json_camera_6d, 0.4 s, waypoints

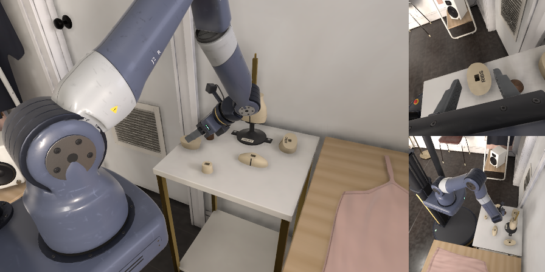R -28 -10 862, -62 38 69, 50 -49 72, 62. Base. Camera 507, -5 -84 -54
{"arm": {"position": [-0.028, -0.010, 0.862], "rotation": [-0.608, -0.786, -0.113, 0.498, -0.489, 0.716], "gripper": 0.062}, "base": [0.000, 0.000, 0.000]}

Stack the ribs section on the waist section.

{"arm": {"position": [-0.044, 0.014, 0.890], "rotation": [-0.609, -0.785, -0.113, 0.498, -0.489, 0.716], "gripper": 0.062}, "base": [0.000, 0.000, 0.000]}
